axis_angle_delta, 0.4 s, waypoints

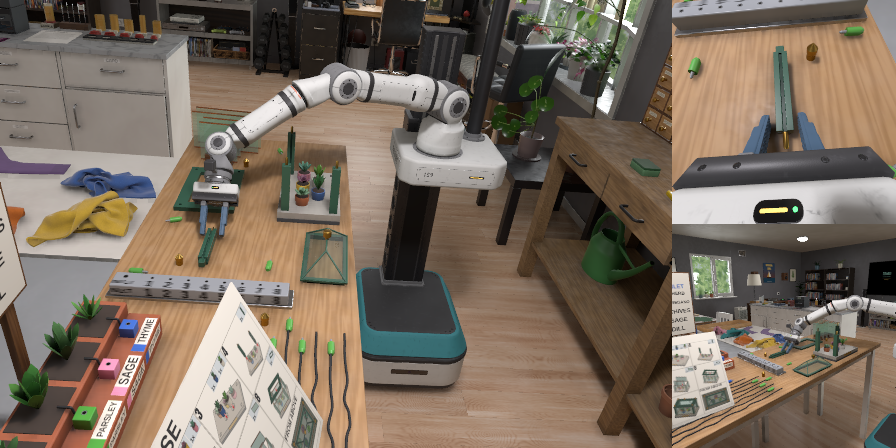R 553 -655 19, 71 0 -71, 0 -100 0, 36. Base. Camera 1712 -427 733, -86 6 -50, 2 100 8

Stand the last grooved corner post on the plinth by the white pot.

position: 0.0 0.0 -0.1; rotation: -0.69 -0.02 -0.73 0.1; gripper: 1.0
base: 0.0 0.0 0.0
